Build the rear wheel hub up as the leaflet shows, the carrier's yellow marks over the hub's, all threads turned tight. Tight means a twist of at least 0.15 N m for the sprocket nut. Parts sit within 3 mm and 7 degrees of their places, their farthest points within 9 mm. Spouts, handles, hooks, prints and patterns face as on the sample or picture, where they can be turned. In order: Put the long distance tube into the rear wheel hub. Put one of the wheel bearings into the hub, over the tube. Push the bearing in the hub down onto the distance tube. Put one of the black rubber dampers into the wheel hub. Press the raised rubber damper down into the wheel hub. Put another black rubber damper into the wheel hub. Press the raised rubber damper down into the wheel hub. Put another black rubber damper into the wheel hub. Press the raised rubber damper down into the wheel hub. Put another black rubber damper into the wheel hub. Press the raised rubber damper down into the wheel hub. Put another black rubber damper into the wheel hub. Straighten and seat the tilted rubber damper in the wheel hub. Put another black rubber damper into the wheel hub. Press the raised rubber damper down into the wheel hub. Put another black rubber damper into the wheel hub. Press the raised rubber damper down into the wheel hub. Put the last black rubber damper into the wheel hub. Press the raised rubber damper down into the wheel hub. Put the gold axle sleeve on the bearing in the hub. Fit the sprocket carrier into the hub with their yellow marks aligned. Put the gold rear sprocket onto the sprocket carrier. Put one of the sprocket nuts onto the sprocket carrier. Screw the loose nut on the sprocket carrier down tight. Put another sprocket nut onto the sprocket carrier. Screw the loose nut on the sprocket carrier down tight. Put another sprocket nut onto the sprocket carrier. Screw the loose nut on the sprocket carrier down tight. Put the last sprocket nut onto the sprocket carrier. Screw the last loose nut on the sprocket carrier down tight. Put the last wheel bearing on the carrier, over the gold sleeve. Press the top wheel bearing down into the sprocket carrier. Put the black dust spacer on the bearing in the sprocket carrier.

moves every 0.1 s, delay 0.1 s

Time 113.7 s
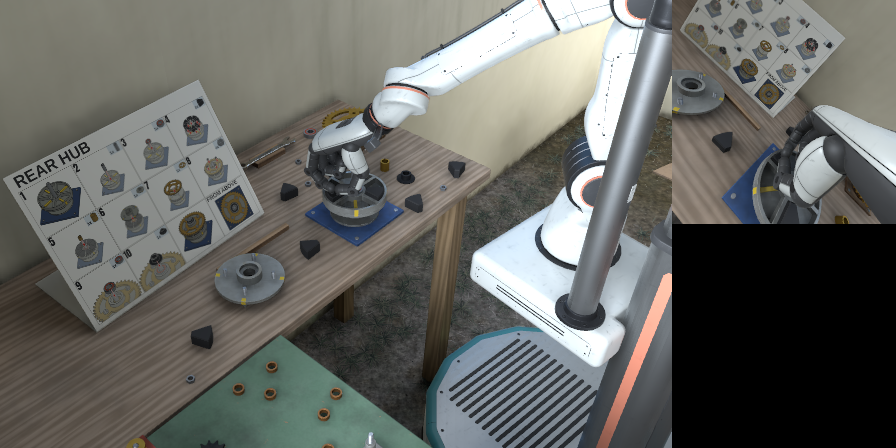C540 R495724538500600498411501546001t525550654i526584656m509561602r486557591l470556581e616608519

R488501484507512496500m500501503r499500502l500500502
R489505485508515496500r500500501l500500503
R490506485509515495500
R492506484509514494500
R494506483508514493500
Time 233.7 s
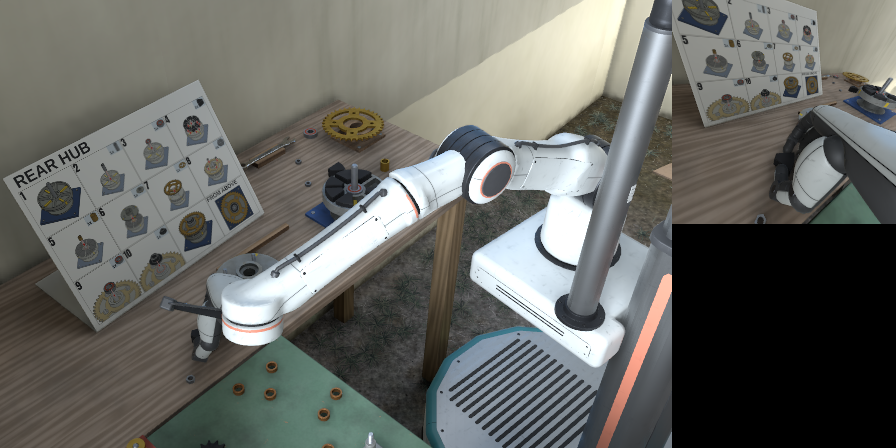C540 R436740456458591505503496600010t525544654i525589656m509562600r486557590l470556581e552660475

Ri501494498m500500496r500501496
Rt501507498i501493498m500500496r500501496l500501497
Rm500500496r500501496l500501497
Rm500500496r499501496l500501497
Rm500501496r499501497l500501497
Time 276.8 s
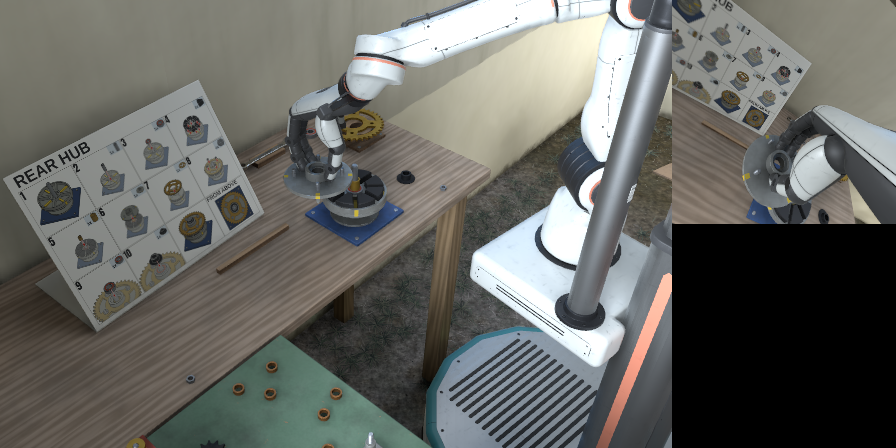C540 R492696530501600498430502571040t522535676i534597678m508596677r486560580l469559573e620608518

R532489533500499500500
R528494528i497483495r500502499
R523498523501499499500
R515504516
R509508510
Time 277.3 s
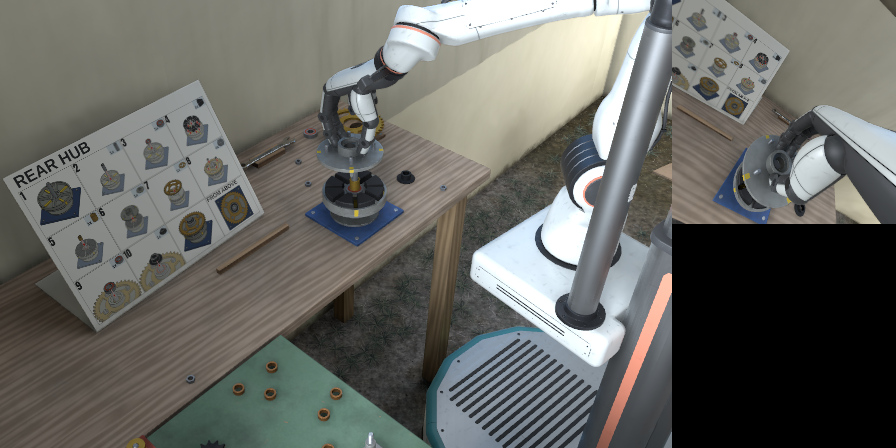C540 R505694544501600498428502570040t522535676i534597678m508596677r486561579l469559572e634609517

R505506504
R502500501
hold
hold
R501506500
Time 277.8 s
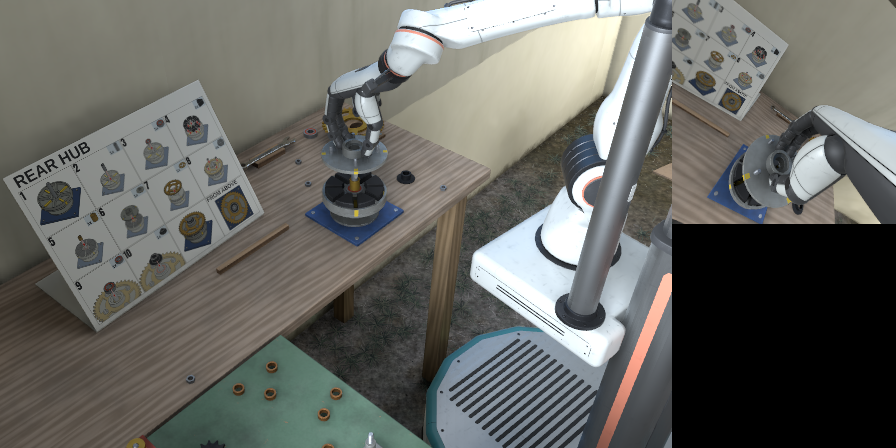C540 R506696545501600499428502570040t522535676i534597678m508596677r486561579l469559572e634609517

R501515500
R501521501
R501521501501500501500
R501519500
R501514500
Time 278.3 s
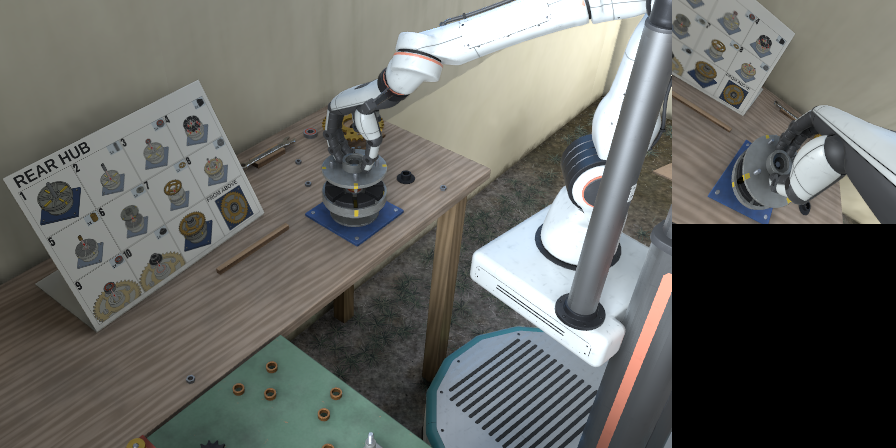C540 R506708545501600499428501570040t522535676i534597678m508596677r486561579l469559572e631609517

R501509500
R502506500
R501504500
R501504500m501487496
hold
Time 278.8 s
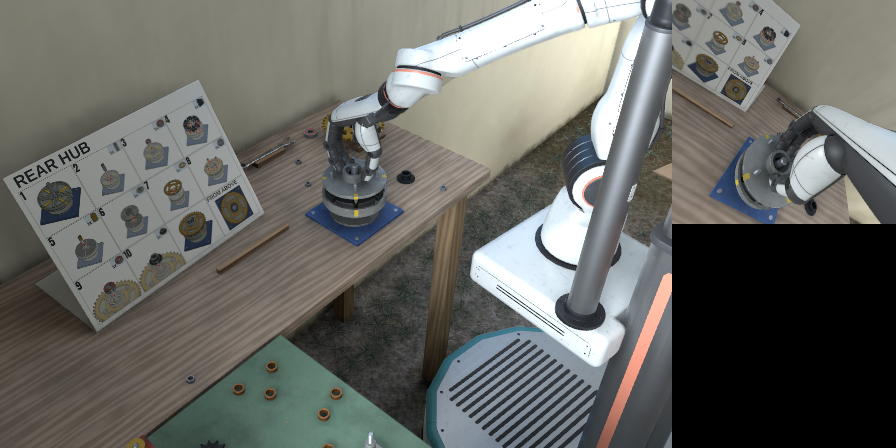C540 R506712545501600500428501570040t522535676i534597678m508596677r486561579l469559572e629608517

hold
R501500501
hold
hold
R501502500
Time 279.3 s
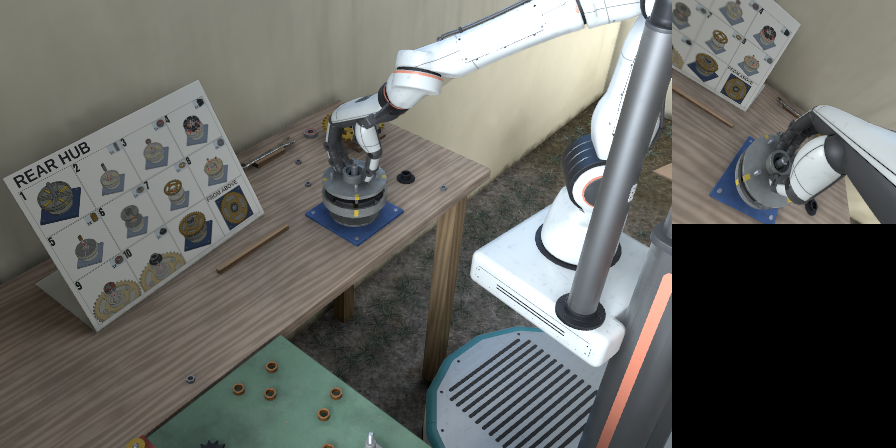C540 R506712545501600500428501570040t521535676i534597678m509597677r486561579l469559572e629608517

R501504500
R501505500
R501506500
hold
hold
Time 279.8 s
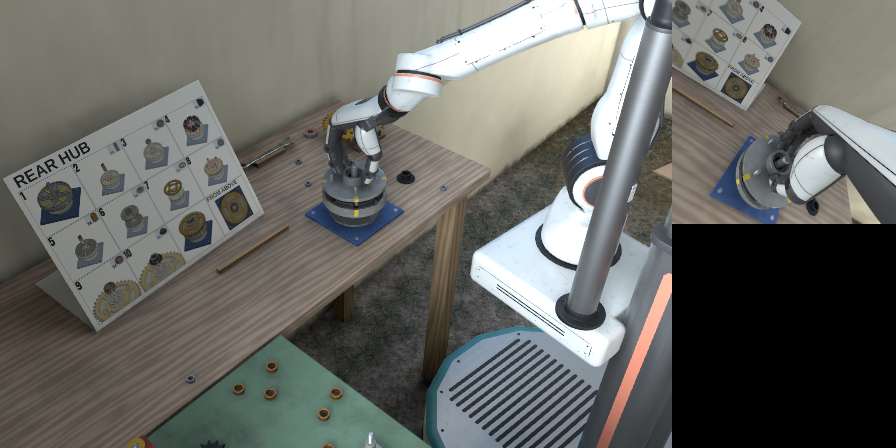C540 R506714545501600500428501570040t521535676i534597678m509597677r486561579l469559572e628608518

hold
hold
R501505500
R501509500
R501512500499499499500
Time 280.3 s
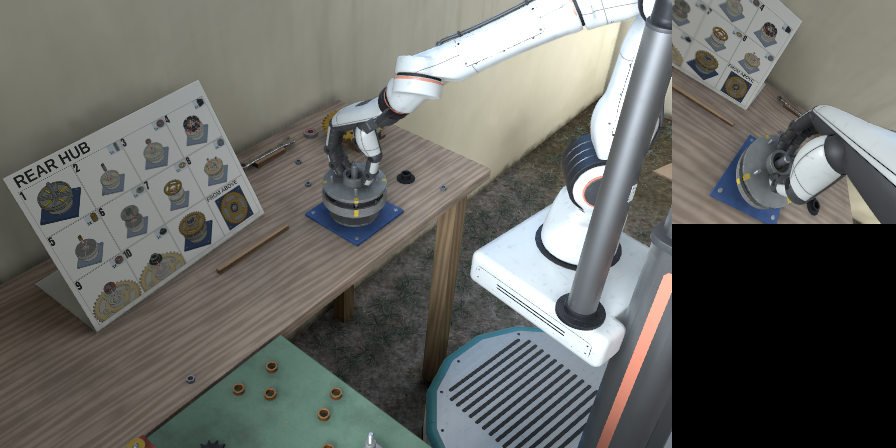C540 R506715546501600500428501570040t521535676i534596678m509597677r486561579l469559572e628608518

R501513499
R502517499499500498500i498485496
R502520499
hold
R503520499
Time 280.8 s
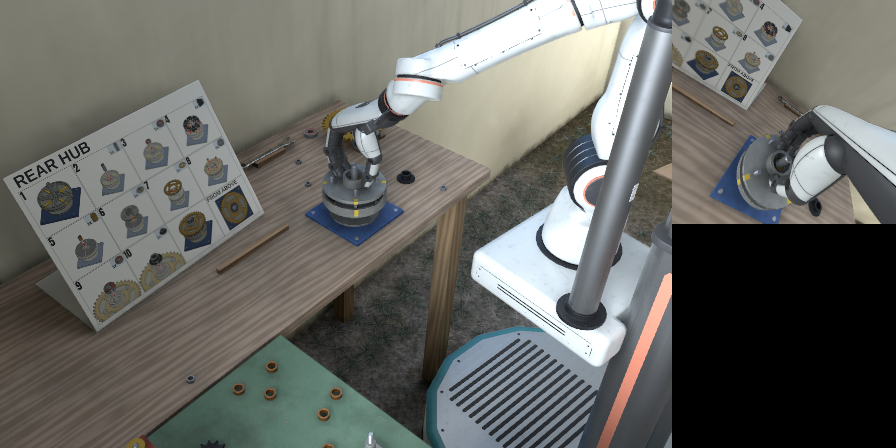C540 R506716546500600499428501570040t521534676i534595677m509595676r486561579l469559572e627608518

hold
hold
R501520499501500493500
R499521498502500490500
R500521498501499492500
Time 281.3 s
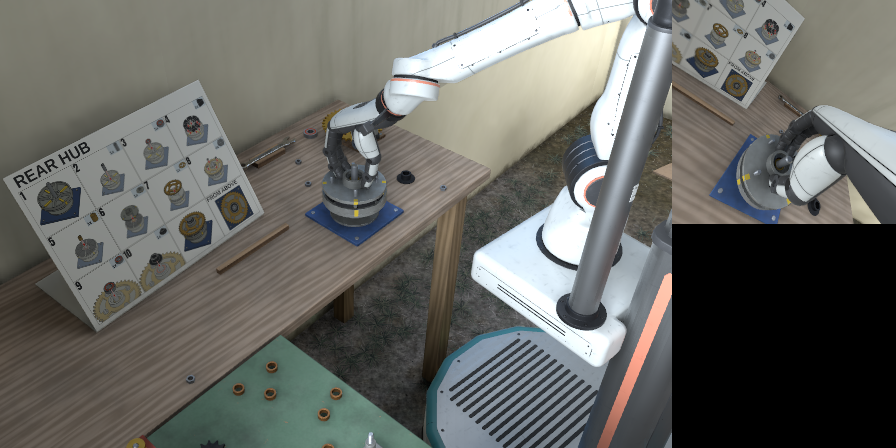C540 R505716546505600501429503570041t521533676i534594676m509594676r486561579l469559572e624608518

hold
hold
R504515499499499498500
R504509499498499501500
R504504500498499502500
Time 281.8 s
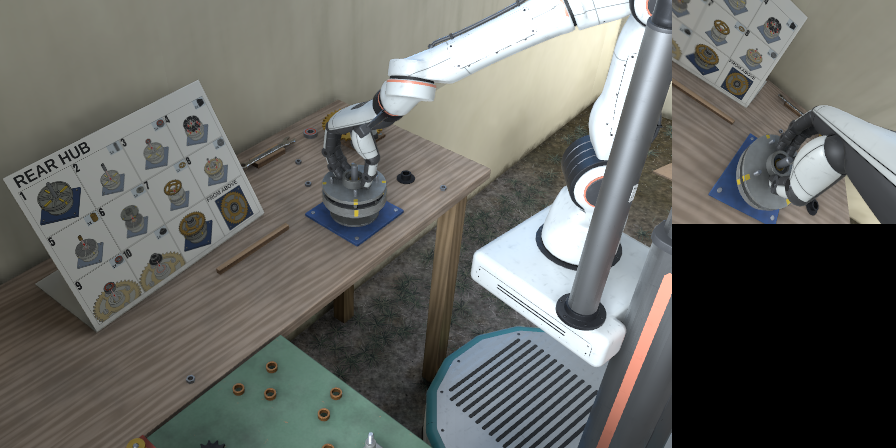C540 R506716545503600501428501570040t521533676i534595677m509595677r486561579l469559572e625608518

R503502500498500502500t502525494i499489498m500491497
R502500500t500508499i499496499m500496499
R502498500t499499500i499499499m500499500
R501492500500499500500t499498500i499499499m500499500
R501485500t500498499i500500499m500500499
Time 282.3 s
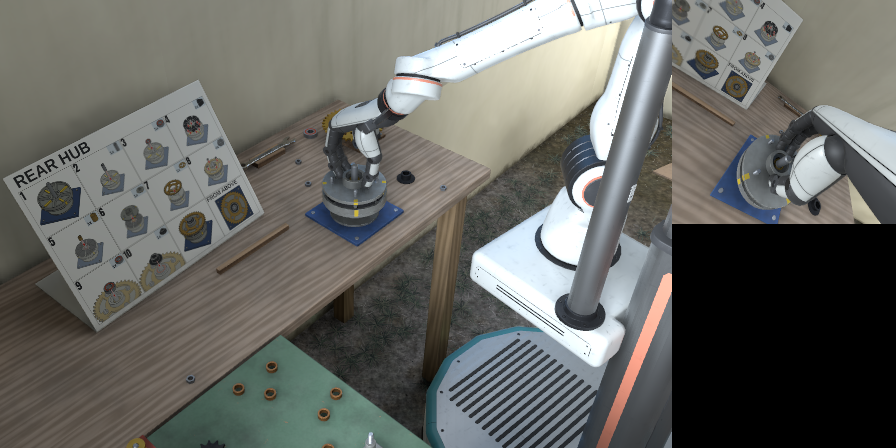C540 R506714545501600499428501570044t521532676i534597677m509597678r486561579l469559572e628609517

R501479500t500498500i500501500m500501499
R501477500t500495500i500505500m500506500r500499501l500499501
R501479500t500494501i500508501m500509501r500498506l501497504
R501484500500500500500i500507501m500508501r500498505l501497508
R501492501t500498500i500505501r500498509l501498505
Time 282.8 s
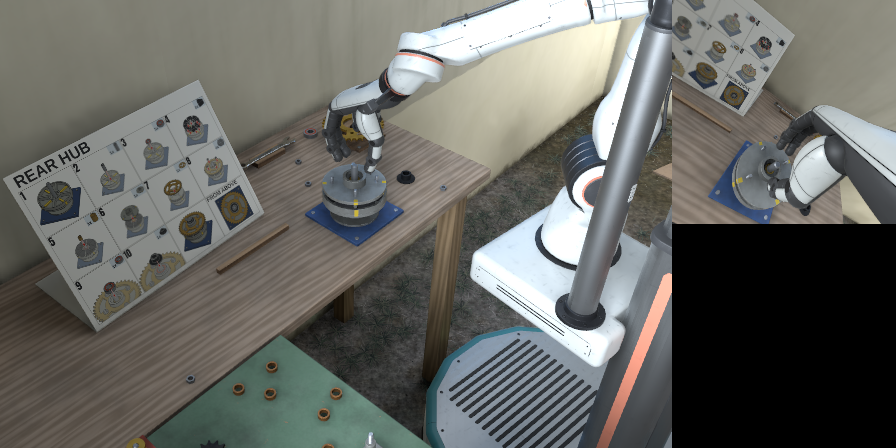C540 R506704545500600499428501569056t521526677i534603677m509604677r486560583l469557575e632609517

Rr500499506
Rm500501500r499501505l501500502
Ri500501500r500500503
Rr500500503l501500502
Rr500499502l500500503
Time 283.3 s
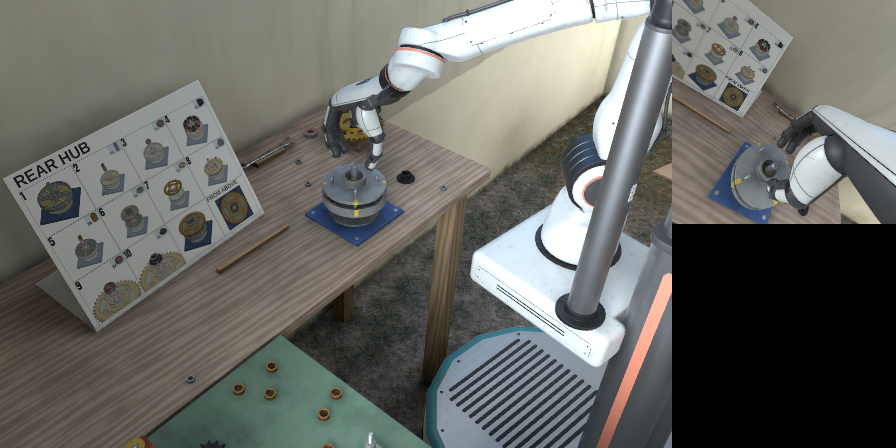C540 R506703545500600499428501569060t521526676i534607678m509607678r486558592l470556581e633609517

Rr500499502
R500500500l500500503
hold
Rl501500501
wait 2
R501507501500500499500
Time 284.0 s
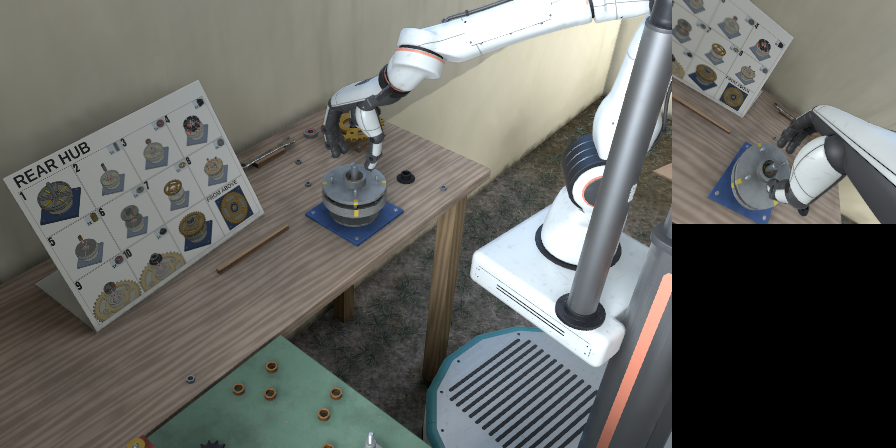C540 R506703545501600499428501569060t521526676i534607678m509607678r486557594l470556585e632609517

R500514502500500498500
R500518502
R501518501
R501515500
R501511500
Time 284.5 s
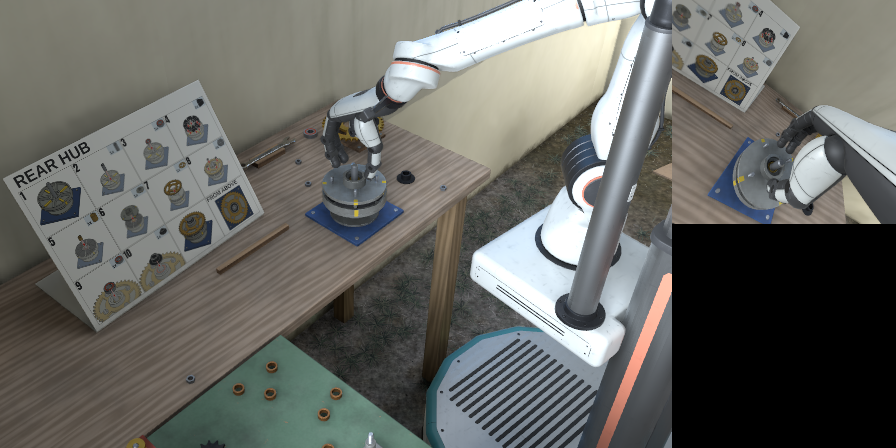C540 R506711546503600499428502569060t521526676i534607678m509607678r486557594l470556585e628608517

R501506500
hold
hold
hold
hold
R501503500
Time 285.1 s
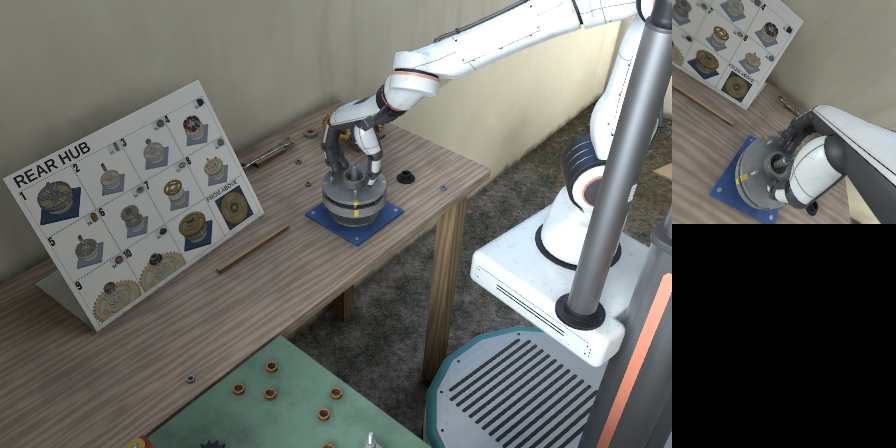C540 R506714546502600500428502569060t521526676i534607678m509607678r486557594l470556585e627608518

R501507500
R501509501
R501508501
R503511500
R503514500
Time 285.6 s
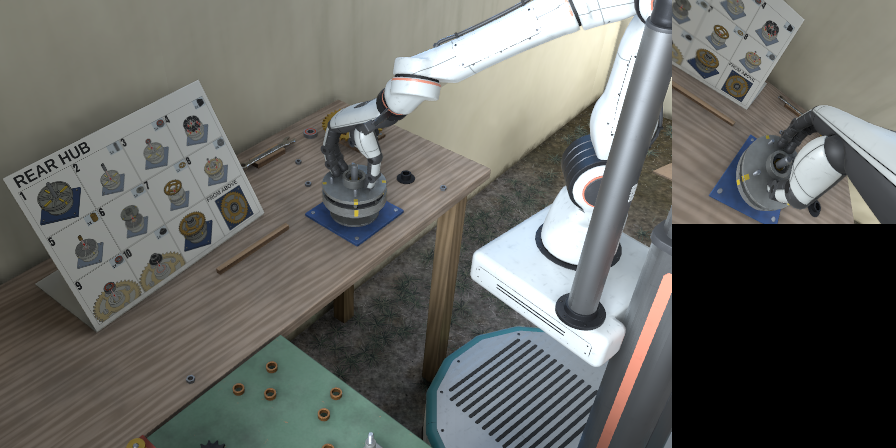C540 R506716546501600500428501569060t521525676i533606678m509607677r486557594l470556585e627608518

R503518500t501500501i500502501
R503521500t501501501m500501501
hold
R504522500i501504501
hold
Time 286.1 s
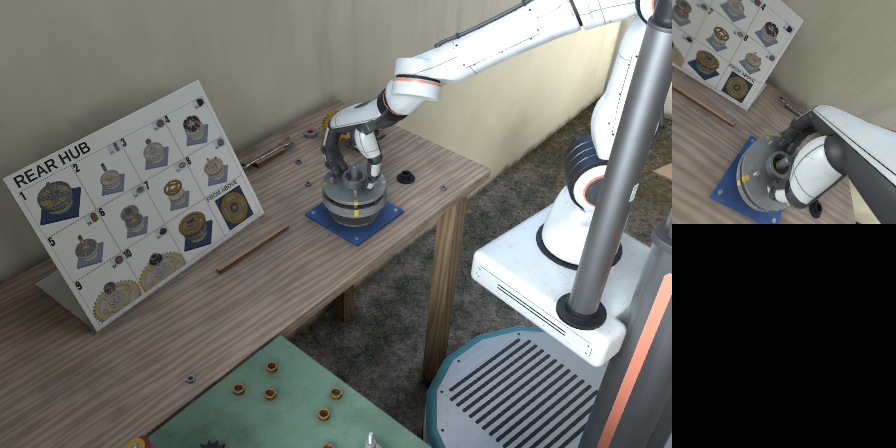C540 R505716546500600499428501569060t520525677i533605678m509606677r486557594l470556585e626608518

Rt502502500m501502501
Ri501505501
R504525500m501503502
R504528499t503502501i502505502
Ri502506502
hold
R504529500t503502501
Rm500503502
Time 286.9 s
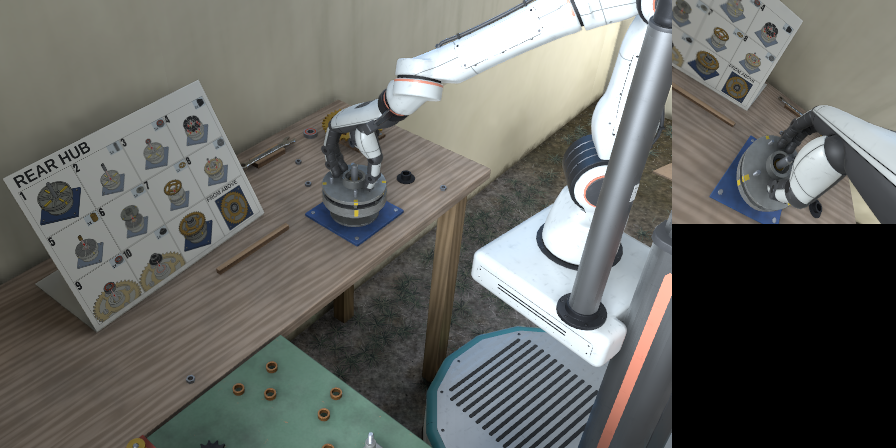C540 R506716546500600499428500569059t520525677i533605678m509607677r486557594l470556585e626608518

Ri502507501
R503528500499500497500
R503527501498500496500t504502500i502508501m500504502
R503526501
R503525501498500496500t504503500
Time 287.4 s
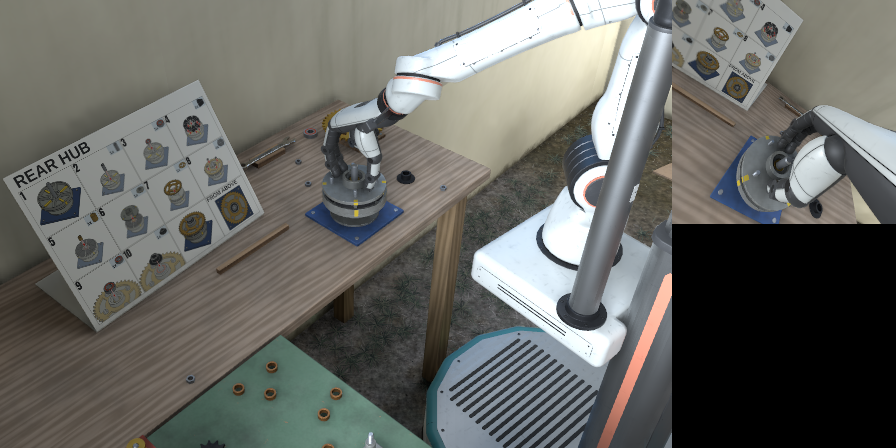C540 R505716546500600498428501569059t521524677i533604678m509605677r486557594l470556585e626608518

R503524501497500495500t504504500i503510501m500506503
R502523501497501495500
R503523500497501495500t503505500i503512502m500507504
Rm500508504
Rt502504500i503514502m500509504
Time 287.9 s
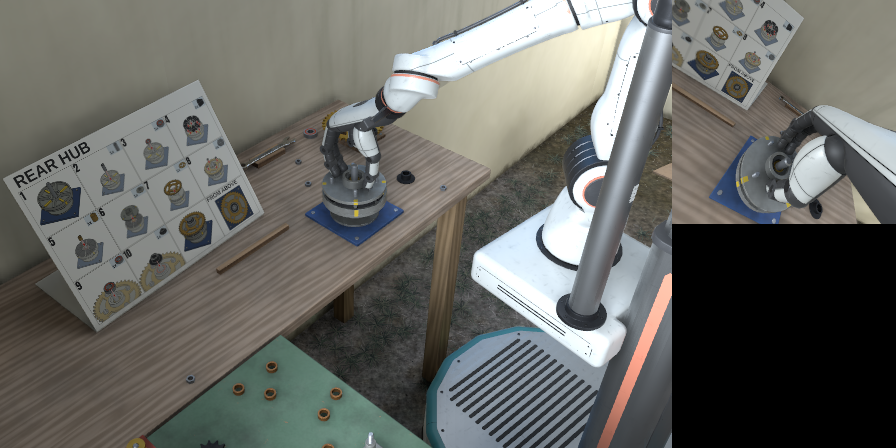C540 R505716546501600497428503569057t523525677i534604677m509604677r486557594l470556585e625608518

Rt501504500m500510504
Ri503515502
R504523499499500497500t500503499i502514502m500511504
R505523498501500498500
R505524497502501498500t499502499i502513501m500511503
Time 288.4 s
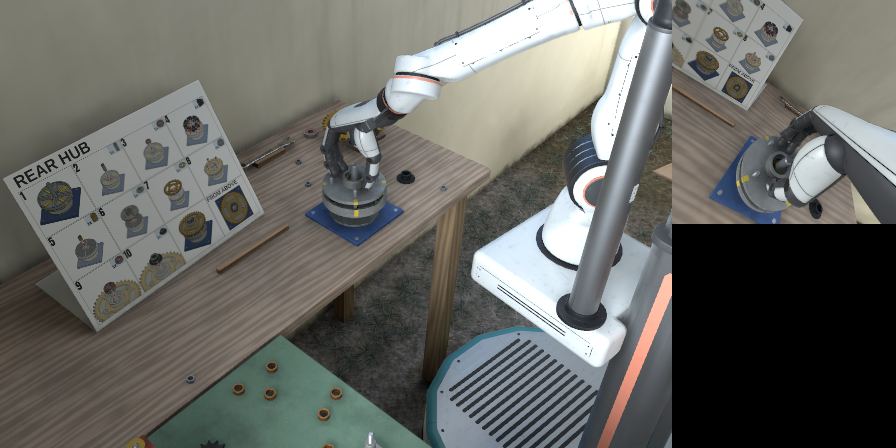C540 R505716546500600499428501569058t523527676i534608678m509606678r486557594l470556585e626608518

R505524498502501499500m500510503
Rt500499501i500506500
Rt500502501i498495499m501499500l500500499
R504523501t500511499i497486498m501492498r500500497l500500497
R504523501501500499500t501523497i498481498m500486497r500500496l501500496
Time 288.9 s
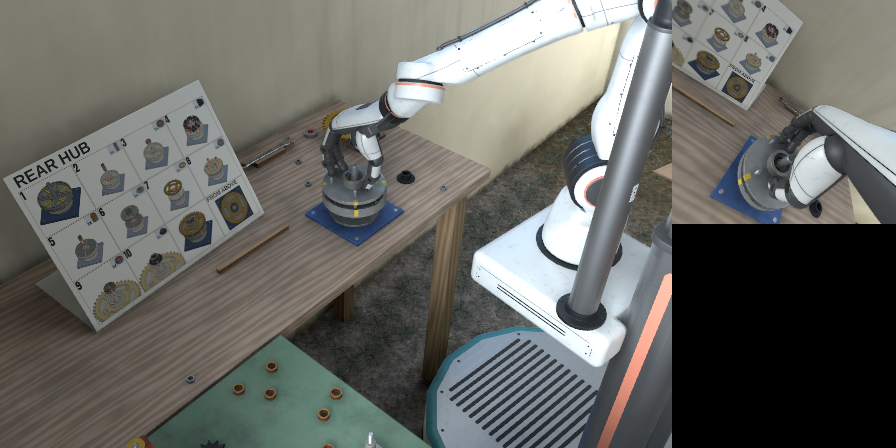C540 R506716545499600500428499569060t521530675i534615678m509607677r486557593l470556584e627608518

Rt502528494i498481497m500485496r500500496l501501496
Rt502523496i499483498m500493498r500500496l501501496
Rt501513498i500490499m500496499l501500498
R502517503501500498500t500502500i501506501m500498500r500500501l500499501
R501512504t500497501i501513502m500499500r500500503
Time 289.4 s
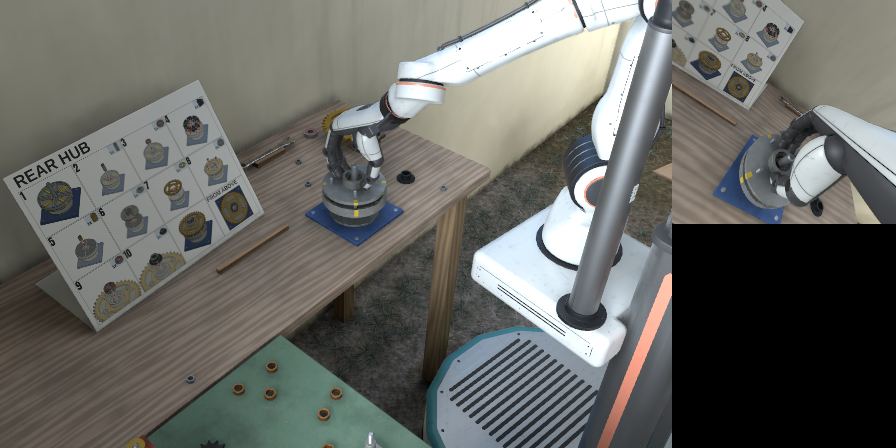C540 R506716545500600499428500569042t522537674i533601676m509600676r486557588l470556579e627608518

R501506504501500498500t500496501i501514502m500501500l500500502
R500498504500500498500t499496501i500514502
R500490503t499498500i500511501m500501500
R500481502500500499500i500506500
R501477501i501500500
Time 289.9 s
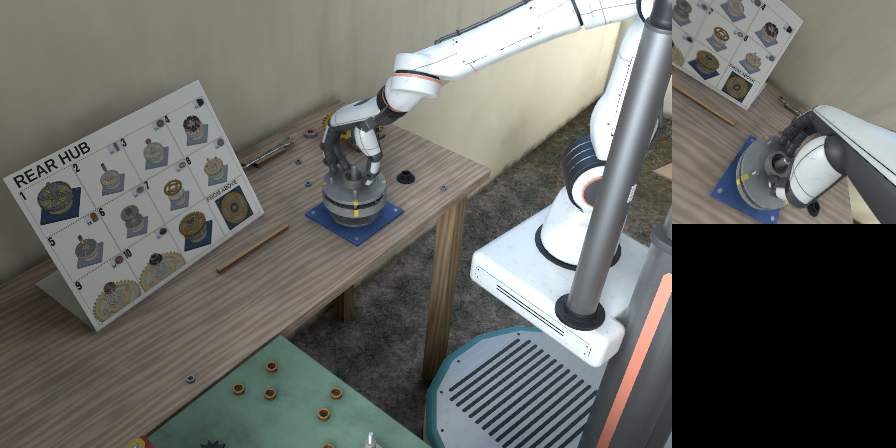C540 R506713546502600499428502569055t521531675i533615678m509601676r486557590l470556581e628609517

R501480501t500496500i500498500m500506501r500500501l500500501
R501484500t500494501i500496500m500507501r500500502l500500502
R501488500t500494501i500496500m500506501r500500503l500500502
R501493500t500496501i500496500m500503501l501500502
hold
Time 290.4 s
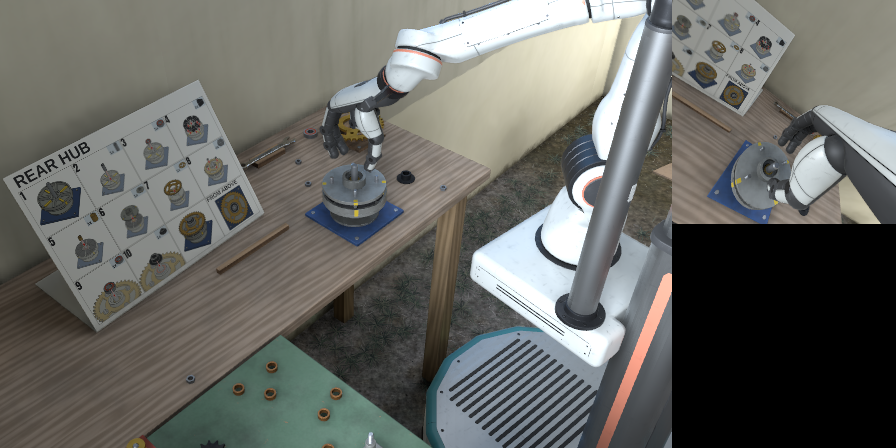C540 R506704546502600499428502569063t521526676i534611678m509608677r486557593l470556584e631609517

hold
hold
Rt500495502i499505502m499494498
Rt500483503i496518503m498472482
Rt501474502i494528501m499461460
Rt501469498i493525498m501464441
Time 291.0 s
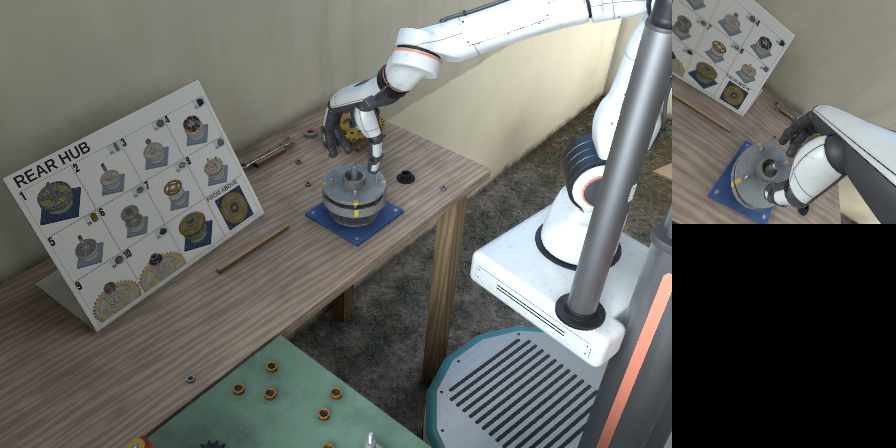C540 R506704546502600499428502569076t521507679i530629681m506579656r486557594l470556584e631609517

Rt500477496i492520496m502483451
Rm501494477
Rm500499491
Rm500500496
R500500502t500502501i499497501
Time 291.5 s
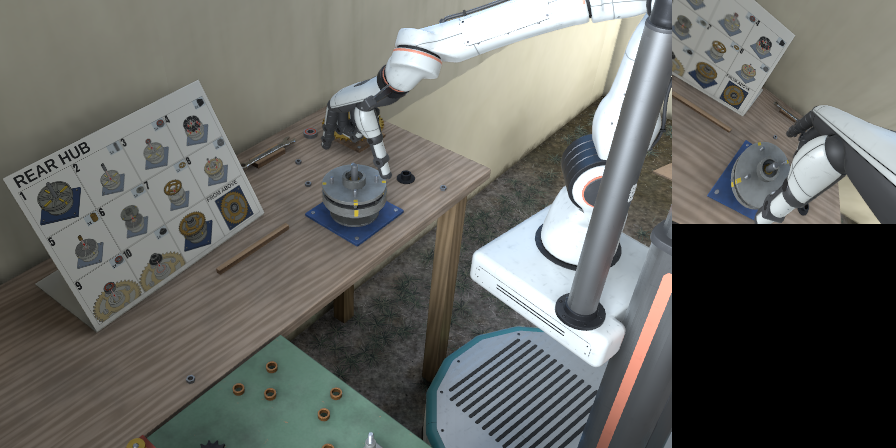C540 R506704546502600499428502569098t521484675i522646677m509562607r486557594l470556584e631609517

R501498506t500508501i499491501
R501496512500501500500t500511501i500488501
R501499522t500513501i500491500
R501504531500501500500i500495498
R502507538i500494499
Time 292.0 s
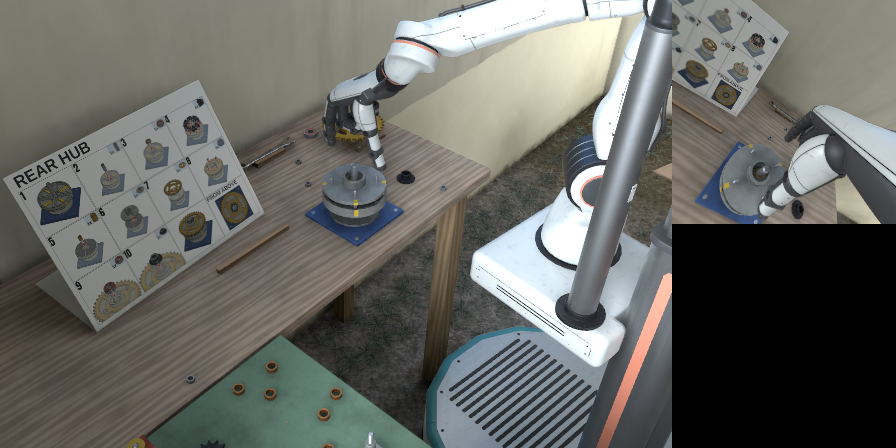C540 R506704555502600499429503570075t521500678i521632678m509562606r486557594l470556584e629609516

R502507541501501501500t500503498i500490499
R502508542501502501500t500509499i500488500
R502508542t500511500i500488500
R502508542501502501500t500512500i500487500
R502507542501502501500t500512500i500495500
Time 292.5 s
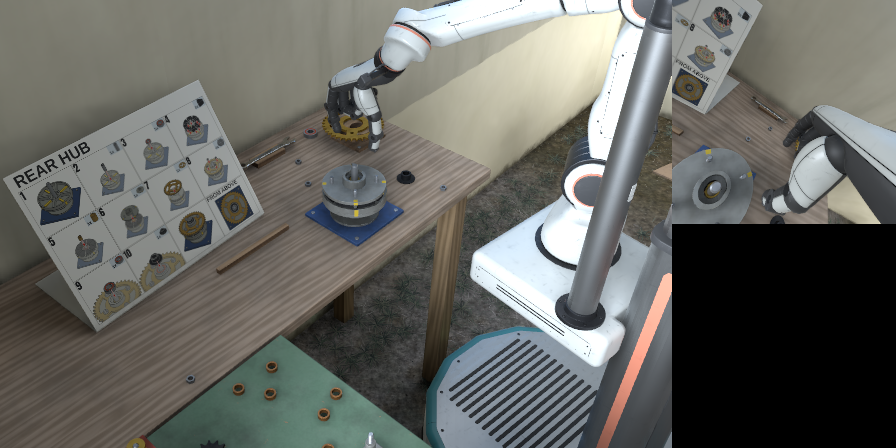C540 R506709577502600498430503572055t521512677i521614678m509562606r486557594l470556584e621608518

R503508541t500510500i500495500
R502508542502502501500t500499500i500499500
R502508542t500505499i501490499m500500498r499500499l500500499
R502507542501502500500t500501500i500498500m500500499r499500500l500500501
R502508541501502500500t500505500
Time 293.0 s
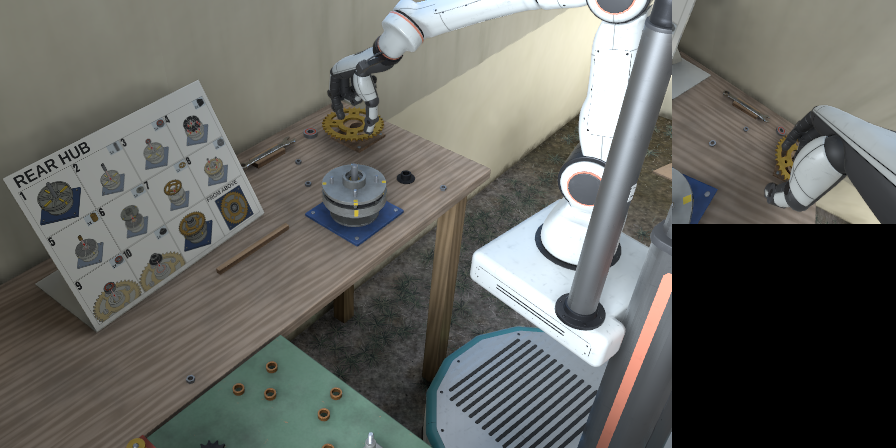C540 R507713598501600498432502573042t521520676i522605677m509562605r486557593l470556584e613608523

R502508540t500506500i500497500l501500500
R502507536501501501500t501516498i501485498m500500496r500501496l500500497
R502505532501502501500t500503500i500499500m500500501r501500500l500499500
R502504528t500496501i499507501r500500501l500500501
R502504523
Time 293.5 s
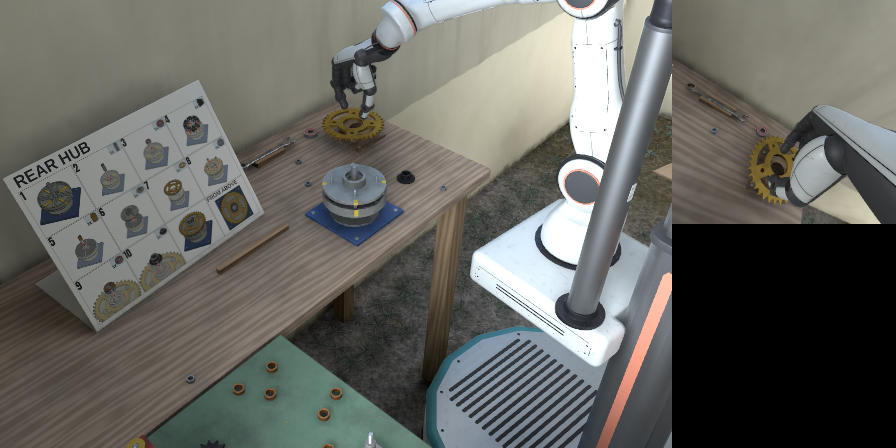C540 R507718619501600498434502575034t522528676i522604678m509562605r486557593l470555584e603611534

R502503518
R501502513501501501500
R501500507
hold
R501499499501500500500
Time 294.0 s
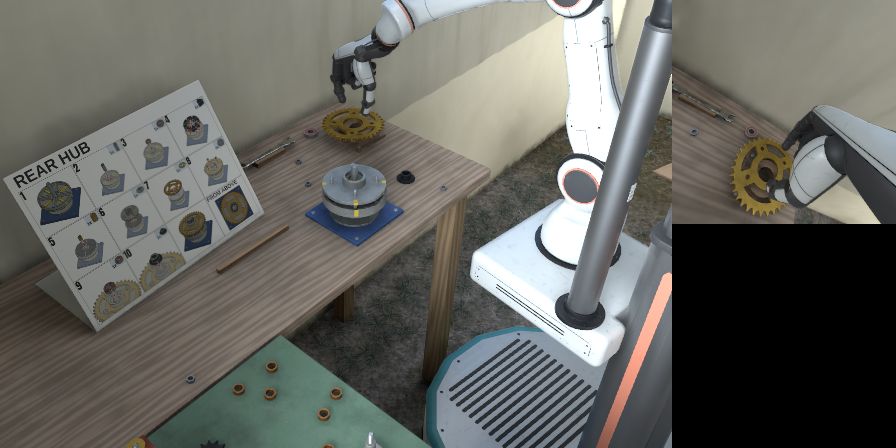C540 R507719625500600499435501576039t522525677i521608678m509562606r486557594l469556585e601612538

hold
hold
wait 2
R501498499
hold
hold
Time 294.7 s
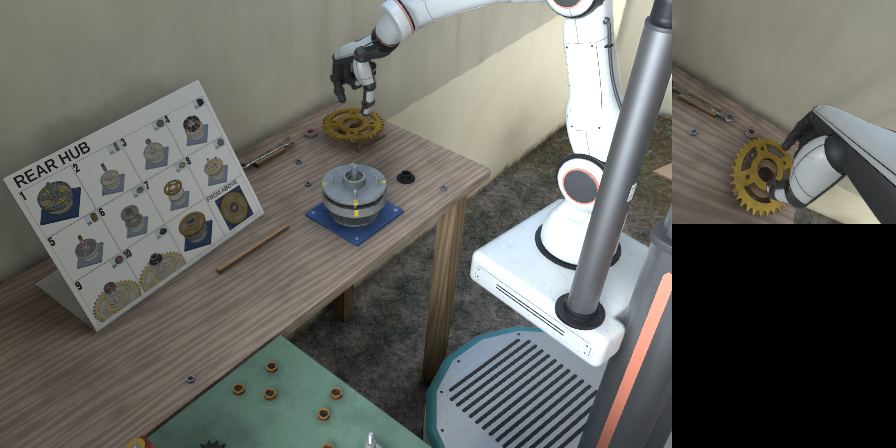C540 R507719625500600499434501576039t522525677i521608678m509562606r486557594l469556585e601612537

hold
R501506499
R501514499
R501518499
R501517500
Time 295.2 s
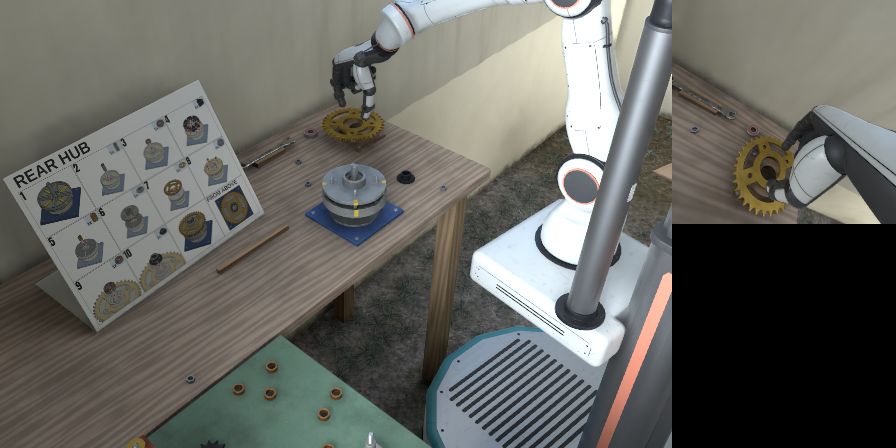C540 R507723625501600499434501576039t522525677i521608678m509562606r486557594l469556585e600613538

R501513500
R501509500
R501505499
hold
hold
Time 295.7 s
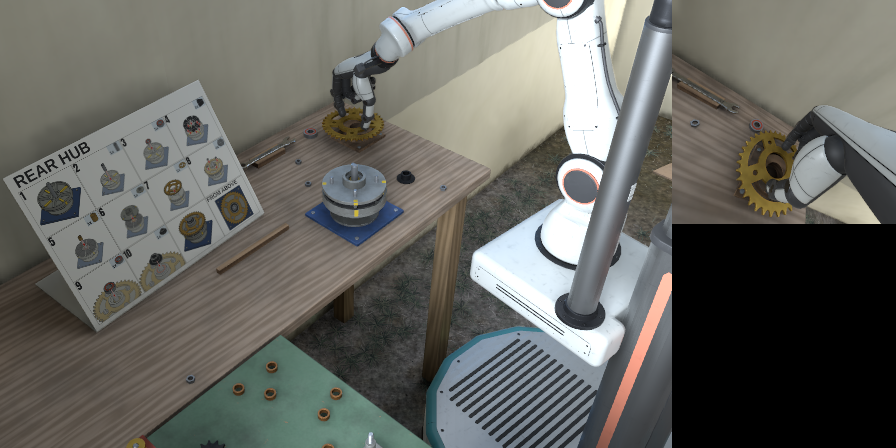C540 R507729625500600499434501576039t521525677i521608678m509562606r486557594l469556585e598614540

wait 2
R501500500
Rt500500499
R501501499t500505500i500496500
Rt500511500i500491500
Rt500512500i500487500
Rt500513500i500486500
Rt501506499i501493499m500500499
R502501500t502517496i503482495m500500496r500500497l501500497
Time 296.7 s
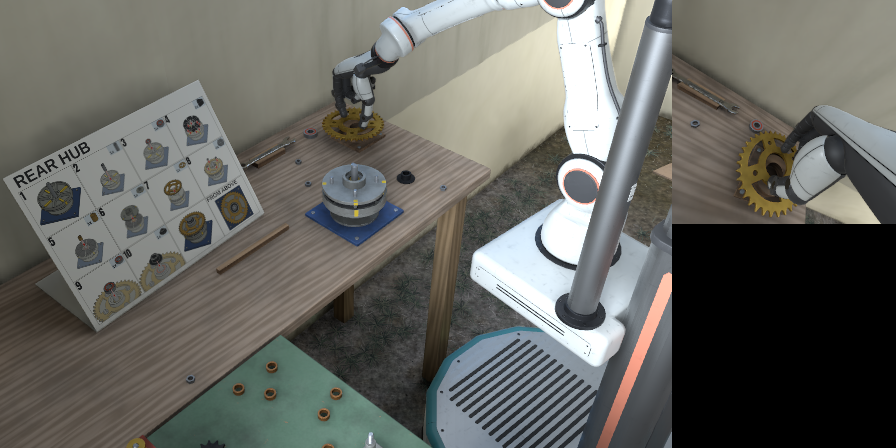C540 R507728625500600500434500575029t521531678i521601679m509562605r486557594l469556585e598614540

Rt502529492i504471491m500499495r500500496l501501496
Rt502532491i504468490m500500495r500500496
Rm500500495r500500496l501501496
Rm500500496r500500496
Rm500500496r500501496l501501497
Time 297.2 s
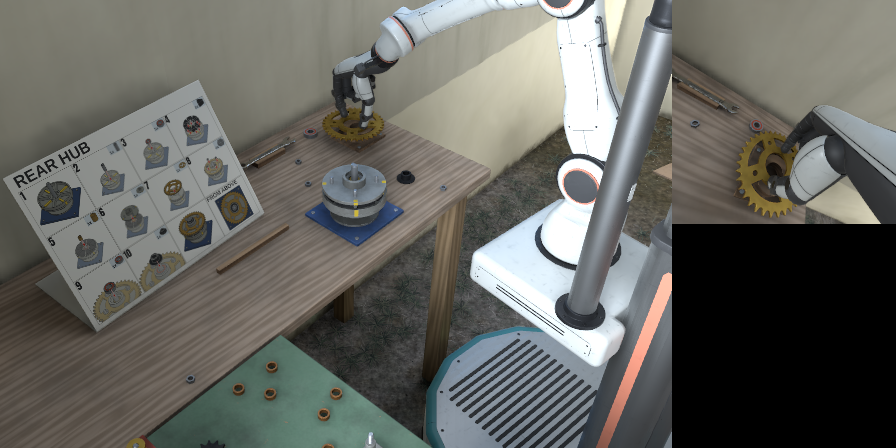C540 R507728625500600499434501576029t521531677i521601679m509562598r486557588l470557579e598614540

Rm500500496r500501496l500501497
Rm500500496r500501496l500501497
R501499499m500500496r500501496l500501497
R501490499
R501477498m500502498r499501497l500501498
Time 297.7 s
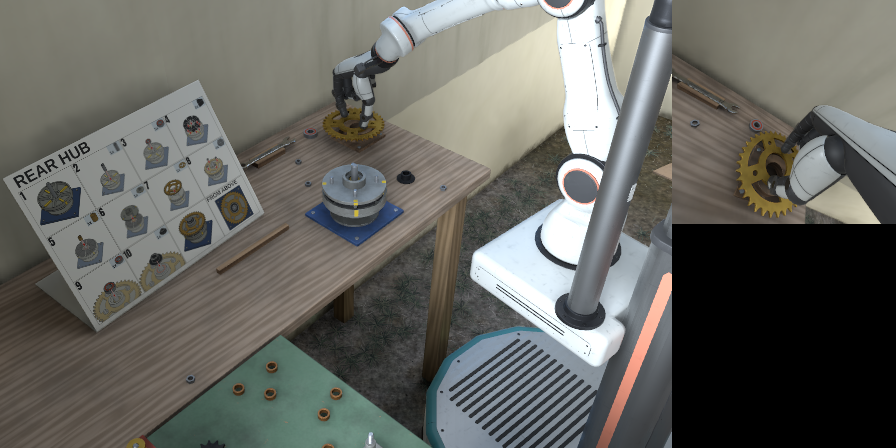C540 R507728625501600499435501576029t521531677i521601678m509562591r486559582l469559574e598614540

R500461494
R500452486500499500500m500502498r499502498
R500455474500498500500
R500463463499498500500
R499472454499498500500
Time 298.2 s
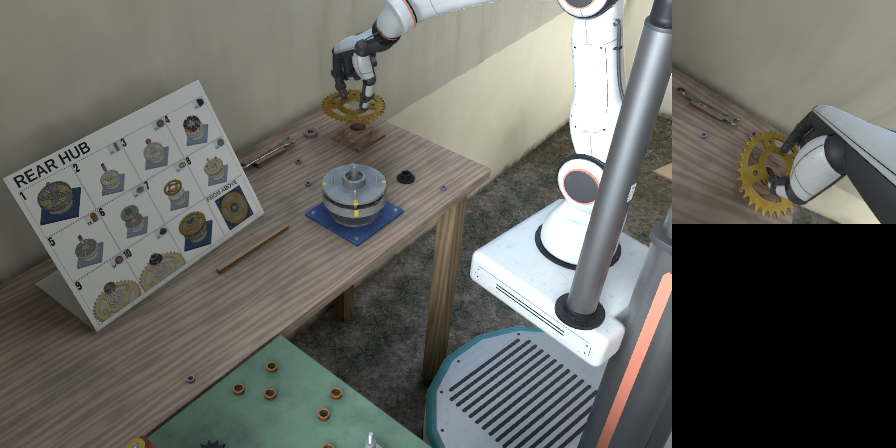C540 R507711619500600500434500575031t521531677i521601678m509564589r485560579l469560573e606610532

R499478451499498500500
R499485448499498500500
R499490448499498499500
R499492447
R499494446498498500500
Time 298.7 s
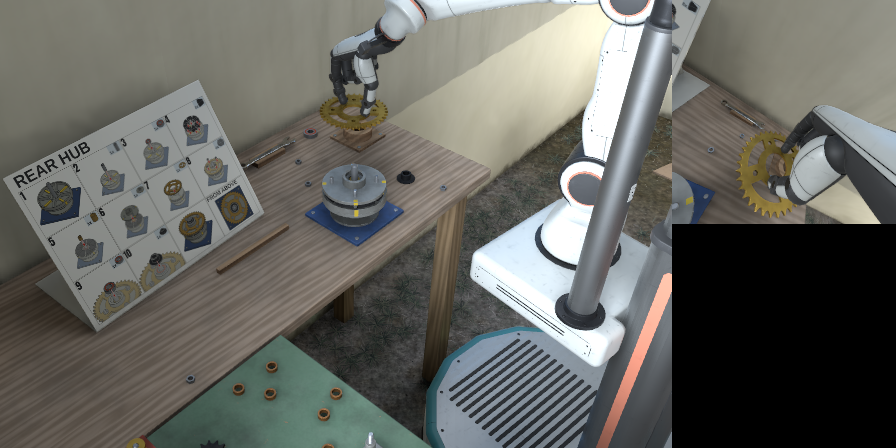C540 R507701589501600500431501572031t521531677i521601678m509564589r485560579l469560573e621608518

R500495447498498500500
R500496447498498500500
R499496449498498500500
R499497451498498500500
R499499458498498499500
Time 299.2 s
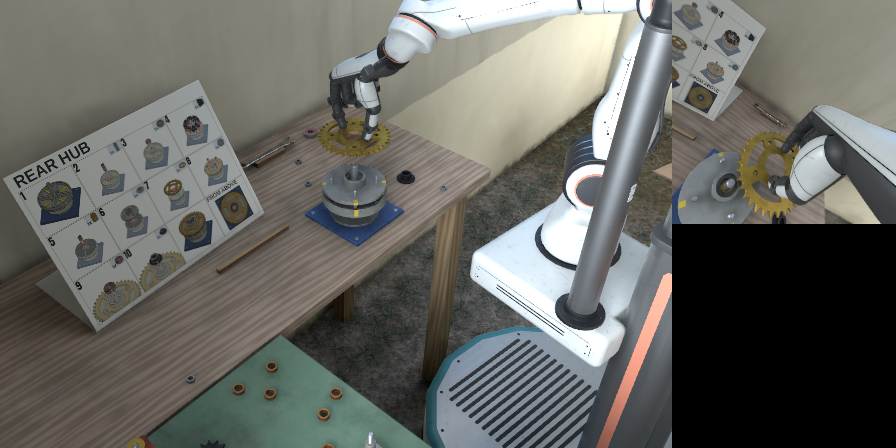C540 R506699561500600499429501571031t521531677i521601678m509564589r485560579l469560573e631609516

R499501466
R500504475498499500500
R500505483
R501502492499499500500
hold
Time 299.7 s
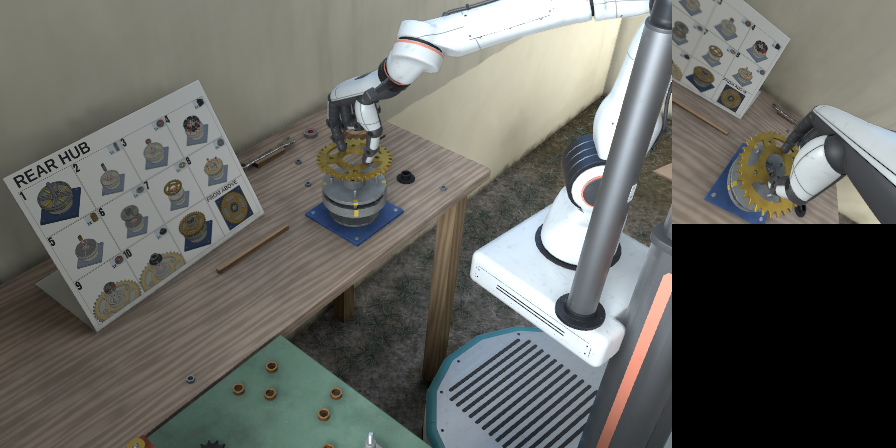C540 R506702546501600499428501569031t521531677i521601678m509564589r485560579l469560573e633609517

hold
hold
hold
hold
R500498501
hold
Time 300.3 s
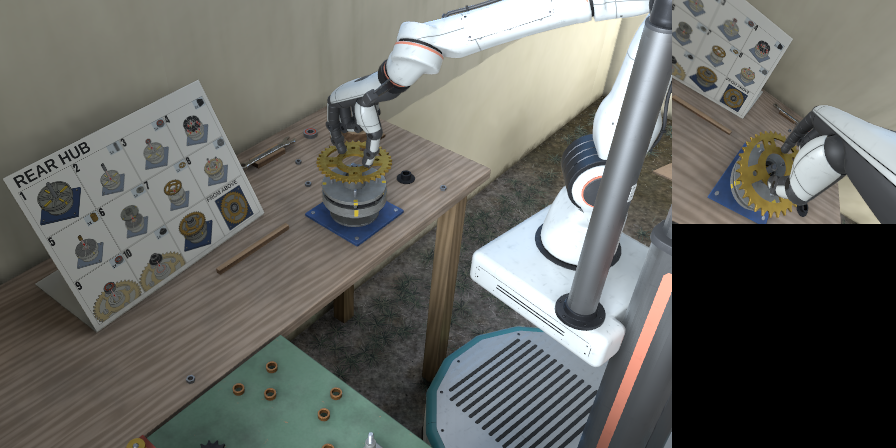C540 R506702546501600498428502569031t521531677i521601678m509564589r485560579l469560573e632609517

hold
hold
R501505500
R501512500501500500500
R502514500
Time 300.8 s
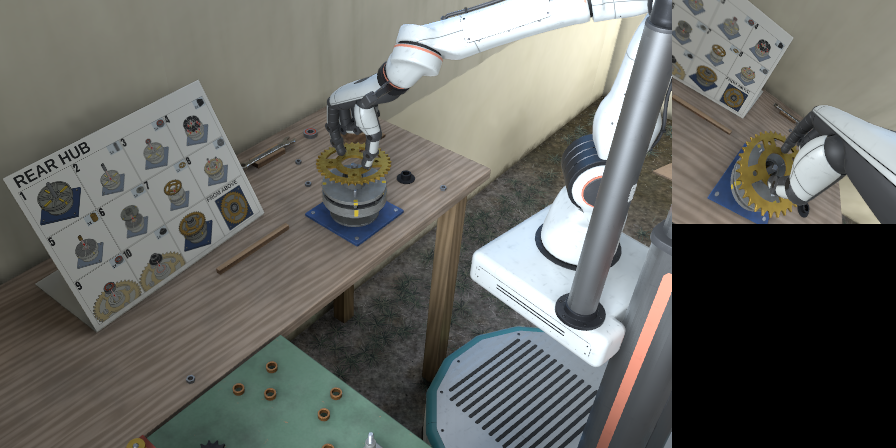C540 R506705546501600499428502569031t521531677i521601678m509564589r485560579l469560573e631609517

R502511500501500500500
R501507500501500500500
R501505500
R501503500
R501502501
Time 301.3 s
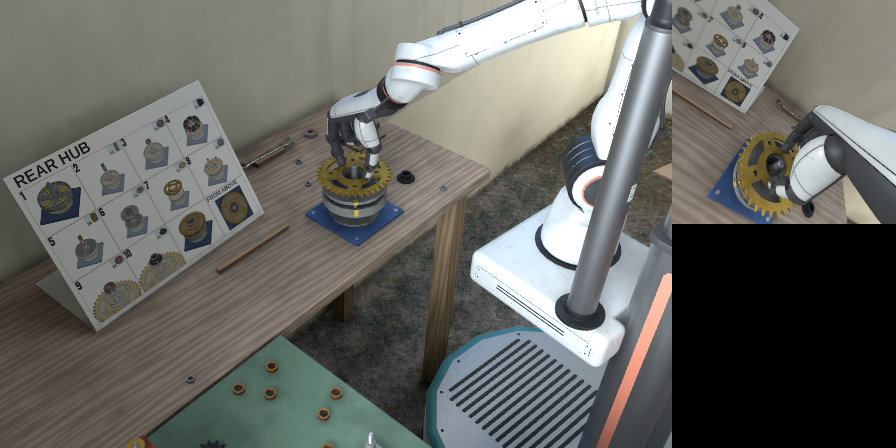C540 R506710546501600500428501569031t521531677i521601678m509564589r485560579l469560573e629609517

R500500500500499500500
hold
R501498500500499500500
R502498500
R502498500500501500500
